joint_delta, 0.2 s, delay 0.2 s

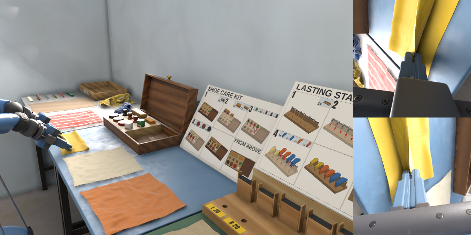R joints -37 -22 99 -43 -42 151, 409 -97 23, 76 0 -65, 65 0 76, 3. L joints -35 -22 98 -42 -40 -31, 414 96 20, 76 -1 -65, -65 0 -76, 3. Torso joints 722. Base. Camera 134 -1362 548, 52 79 -31, 83 -55 0

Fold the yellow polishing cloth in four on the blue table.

R507503508512497481517 L508502508513497481517 B500500500
